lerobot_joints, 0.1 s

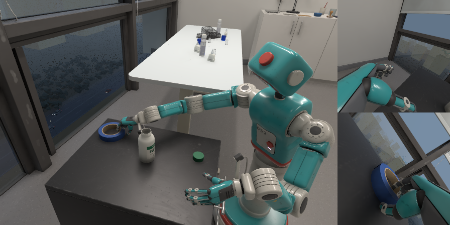R joints 84 39 -53 49 15 -51 58, 577 -354 19, 31 -24 -92, 73 -57 39, 19, tips 10 11 82, 10 51 83, 4 29 49, -7 27 44, -14 26 39. L joints 62 17 -3 97 48 -69 60, 526 101 147, 31 -88 -35, -95 -33 0, 63, tips 10 8 81, 14 -69 82, 3 -70 83, -8 -70 80, -19 -69 68. Torso joints 34. Camera 784 378 591, -43 -73 -53, -87 49 4
{"right_j1.pos": 84.1, "right_j2.pos": 39.1, "right_j3.pos": -53.0, "right_j4.pos": 49.3, "right_j5.pos": 15.3, "right_j6.pos": -51.2, "right_j7.pos": 57.7, "right_grip.pos": 30, "right_thumb_x.pos": 10.0, "right_thumb_y.pos": 10.9, "right_thumb_z.pos": 82.0, "right_index_x.pos": 10.3, "right_index_y.pos": 50.7, "right_index_z.pos": 82.9, "right_middle_x.pos": 3.8, "right_middle_y.pos": 28.6, "right_middle_z.pos": 49.3, "right_ring_x.pos": -6.9, "right_ring_y.pos": 26.6, "right_ring_z.pos": 43.6, "right_little_x.pos": -14.3, "right_little_y.pos": 25.9, "right_little_z.pos": 39.1, "left_j1.pos": 62.3, "left_j2.pos": 17.4, "left_j3.pos": -3.1, "left_j4.pos": 96.8, "left_j5.pos": 48.0, "left_j6.pos": -69.0, "left_j7.pos": 60.4, "left_grip.pos": 100, "left_thumb_x.pos": 9.9, "left_thumb_y.pos": 7.6, "left_thumb_z.pos": 81.3, "left_index_x.pos": 13.9, "left_index_y.pos": -69.4, "left_index_z.pos": 82.1, "left_middle_x.pos": 2.6, "left_middle_y.pos": -69.8, "left_middle_z.pos": 82.7, "left_ring_x.pos": -8.3, "left_ring_y.pos": -70.2, "left_ring_z.pos": 80.2, "left_little_x.pos": -18.6, "left_little_y.pos": -68.7, "left_little_z.pos": 67.6, "t1.pos": 33.5}

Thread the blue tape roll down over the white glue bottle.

{"right_j1.pos": 84.0, "right_j2.pos": 38.8, "right_j3.pos": -53.0, "right_j4.pos": 48.4, "right_j5.pos": 15.1, "right_j6.pos": -50.5, "right_j7.pos": 57.7, "right_grip.pos": 30, "right_thumb_x.pos": 10.1, "right_thumb_y.pos": 11.4, "right_thumb_z.pos": 82.3, "right_index_x.pos": 10.2, "right_index_y.pos": 50.9, "right_index_z.pos": 82.9, "right_middle_x.pos": 3.8, "right_middle_y.pos": 28.6, "right_middle_z.pos": 49.4, "right_ring_x.pos": -7.0, "right_ring_y.pos": 26.6, "right_ring_z.pos": 43.7, "right_little_x.pos": -14.1, "right_little_y.pos": 25.9, "right_little_z.pos": 39.0, "left_j1.pos": 62.4, "left_j2.pos": 17.4, "left_j3.pos": -3.1, "left_j4.pos": 96.7, "left_j5.pos": 48.0, "left_j6.pos": -68.9, "left_j7.pos": 60.4, "left_grip.pos": 100, "left_thumb_x.pos": 9.9, "left_thumb_y.pos": 7.6, "left_thumb_z.pos": 81.4, "left_index_x.pos": 13.9, "left_index_y.pos": -69.4, "left_index_z.pos": 82.1, "left_middle_x.pos": 2.6, "left_middle_y.pos": -69.7, "left_middle_z.pos": 82.7, "left_ring_x.pos": -8.3, "left_ring_y.pos": -70.2, "left_ring_z.pos": 80.2, "left_little_x.pos": -18.6, "left_little_y.pos": -68.6, "left_little_z.pos": 67.6, "t1.pos": 33.5}
